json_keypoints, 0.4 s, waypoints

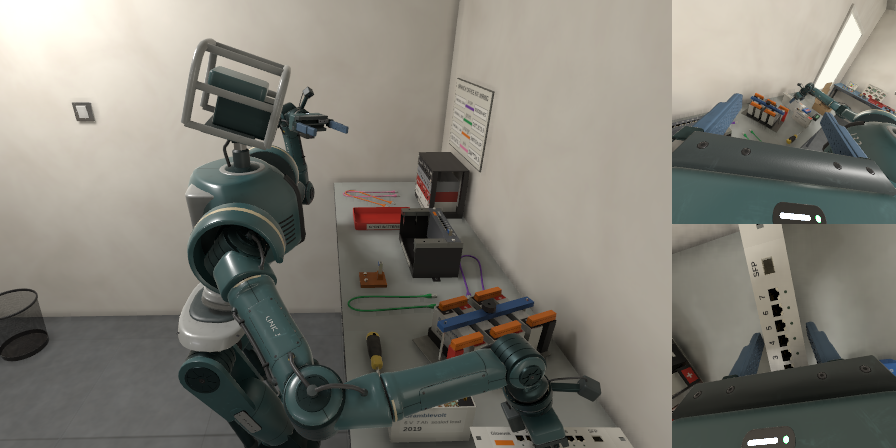R 588 -451 81, 42 -2 -91, -2 -100 2, 60. L 229 265 445, 65 -76 -7, -75 -65 9, 110. Base. Camera 224 -886 712, 2 90 -44, 100 -2 0
{"right": {"points": [538.2, -448.1, 189.5, 589.1, -410.9, 79.9, 587.5, -490.8, 81.1]}, "left": {"points": [151.4, 356.3, 453.4, 179.8, 222.9, 451.1, 277.9, 307.2, 438.9]}, "base": [0.0, 0.0, 0.000]}

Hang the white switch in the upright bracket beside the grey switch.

{"right": {"points": [538.4, -448.7, 189.1, 589.1, -426.6, 79.7, 588.0, -476.5, 80.5]}, "left": {"points": [151.3, 356.3, 453.4, 179.7, 222.8, 451.1, 277.9, 307.2, 438.9]}, "base": [-0.2, -0.2, 0.000]}
